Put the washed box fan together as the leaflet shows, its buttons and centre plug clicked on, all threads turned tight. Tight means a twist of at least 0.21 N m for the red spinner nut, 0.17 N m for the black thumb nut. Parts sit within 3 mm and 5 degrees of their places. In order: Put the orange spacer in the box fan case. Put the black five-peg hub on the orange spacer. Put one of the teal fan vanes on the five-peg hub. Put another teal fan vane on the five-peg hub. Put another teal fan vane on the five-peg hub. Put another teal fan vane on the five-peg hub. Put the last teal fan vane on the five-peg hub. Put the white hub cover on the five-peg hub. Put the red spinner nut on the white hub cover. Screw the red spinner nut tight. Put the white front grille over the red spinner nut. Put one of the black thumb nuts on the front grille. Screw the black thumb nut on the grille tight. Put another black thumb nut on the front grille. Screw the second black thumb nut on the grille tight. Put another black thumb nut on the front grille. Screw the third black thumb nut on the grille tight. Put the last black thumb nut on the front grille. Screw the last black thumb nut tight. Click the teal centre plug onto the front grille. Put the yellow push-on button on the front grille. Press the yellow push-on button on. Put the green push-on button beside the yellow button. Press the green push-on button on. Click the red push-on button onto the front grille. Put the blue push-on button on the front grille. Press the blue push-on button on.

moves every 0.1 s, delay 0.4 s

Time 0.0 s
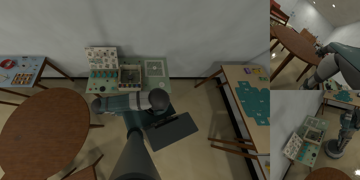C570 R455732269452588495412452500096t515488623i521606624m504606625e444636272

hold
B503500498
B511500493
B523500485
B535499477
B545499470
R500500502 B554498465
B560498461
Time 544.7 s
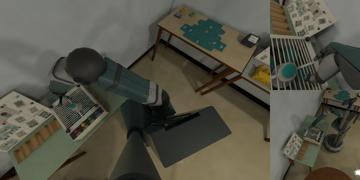C570 R368664294504600499401504514030t515516624i515578626m506543574e463554284

R484526548500506500500
R486536540500505500500
R489541532500504500500
R493538521
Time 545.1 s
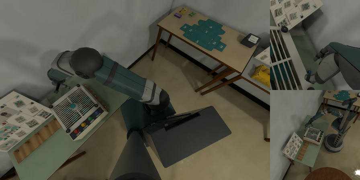C570 R359666317506600498404506526030t515516624i515578626m506543574e458563293

R496529513500501500500
R499515506
R500505502
R500500500500500501500
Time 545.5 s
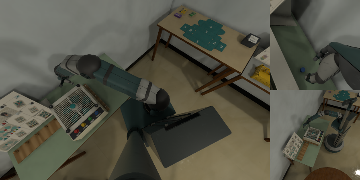C570 R354681332507600497406508533030t515516624i515578626m506543574e451579302

hold
R500502500t500505500i500495500
R497514501
R494528502t500505500i500495500
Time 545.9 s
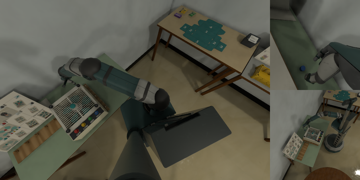C570 R353687334507600498406508534030t515516624i515578626m506543574e449587304

R493536501t500504500i500495500
R495536501t500503500
R498528501t500500501i500499499
R500519500t500503500i500495499
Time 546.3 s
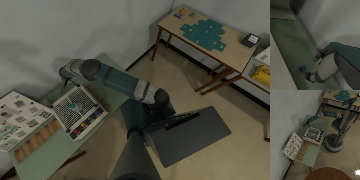C570 R352690335507600498406507534024t515519624i516574626m506543574e448589304

R500509500t500502500i500499500
Rt500504499i500496500
Rt500501500i500501500
Rt500504500i500496500
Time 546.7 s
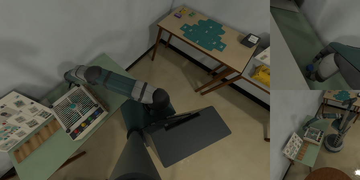C570 R350704335507600497406508534020t515522625i516571625m506543574e446602305

Ri499496500
Rt500504500i499496500
Rt500504500i500496500
Rt499504500i500496500
Rt499504500i500495500
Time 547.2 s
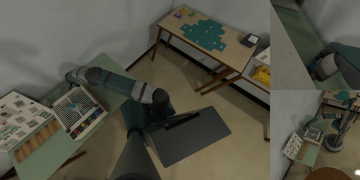C570 R350705335507600497406507534015t515525624i516568625m506543574e446604305

Rt500501500i500498500
Rt501506498i501494498m500500499
Rt502511496i502489496m501500497
Rt502513496i502488496
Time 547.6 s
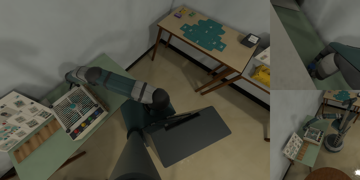C570 R350705335507600497406507534009t515530624i515564626m506543574e446604305

R500499500m500500497
R500492500m500500497
R500485500m500500497
R501482500m500500497
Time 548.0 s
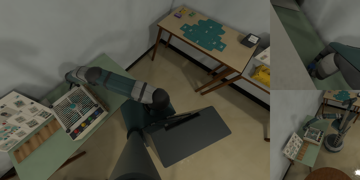C570 R350705335507600497406507534007t515531624i516562625m506543573e446604305

R501483500
R500490500m500500497
R500496500
Rm500500497
